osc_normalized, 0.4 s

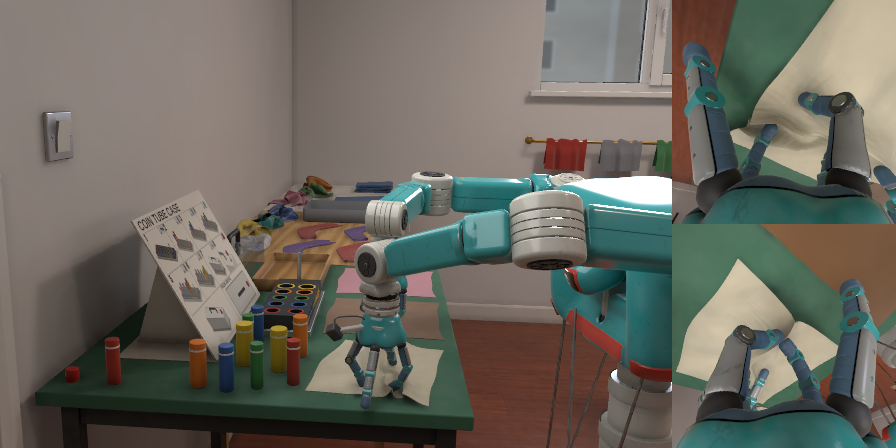R 516 -47 49, -1 0 -100, -91 41 1, 0, tips 0 -10 120, 75 0 122, 0 1 118, -75 0 122. L 551 135 12, -1 0 -100, 92 -40 -1, 36, tips 0 29 122, 88 0 115, 0 -20 121, -88 0 115. Base. Camera 715 1148 481, -8 -98 -19, -100 8 1

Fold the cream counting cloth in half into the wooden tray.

[0.000, 0.000, 0.000, 0.000, 0.000, 0.000, 1.00, 0.000, 0.000, 0.000, 0.000, 0.000, 0.000, 0.000, 0.000, 0.000, 0.000, 0.000, 0.000, 0.000, 0.000, 0.000, 0.000, 0.000, 0.000, 0.59, 0.000, -0.023, -0.004, -0.011, 0.000, 0.002, 0.000, 0.036, -0.010, 0.011, 0.000, 0.002, 0.000, 0.000, 0.000]
